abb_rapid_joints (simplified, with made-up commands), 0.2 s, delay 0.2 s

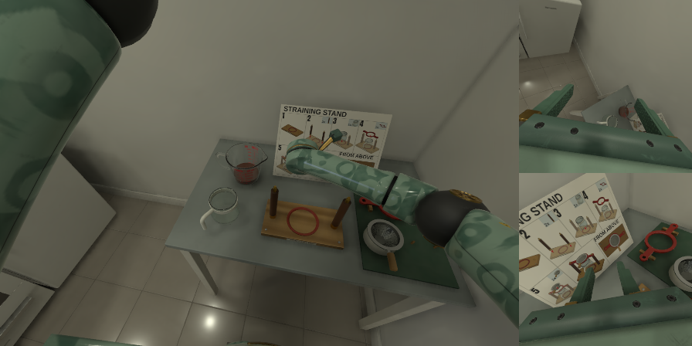R joints 67 12 -82 69 48 -111 -44, 632 -169 216, 61 -53 -60, -65 -76 0, 40. L joints 122 -23 64 138 50 125 -108, 311 455 572, 68 28 -68, 64 -67 37, 110. Torso joints 408. Base. Head 6 47. Camera 124 7 684, 68 7 -73, 10 -100 0
T_ROB_R: MoveAbsJ [67.1,12.4,-81.8,68.8,47.8,-111.0,-43.7], v10, fine, tool0;
T_ROB_R: g_MoveTo 40.4;
T_ROB_L: MoveAbsJ [121.5,-22.6,63.6,137.9,49.6,124.6,-108.2], v10, fine, tool0;
T_ROB_L: g_MoveTo 110.0;
Set_torso [407.8];
Set_base [0.0,0.0,0.0];
Set_head [5.7,47.0];

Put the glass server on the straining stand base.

T_ROB_R: MoveAbsJ [67.1,12.4,-81.8,68.7,47.7,-110.9,-43.7], v400, fine, tool0;
T_ROB_L: MoveAbsJ [121.5,-22.7,63.5,138.0,49.6,124.6,-108.2], v400, fine, tool0;
Set_base [-24.8,1.5,11.0];
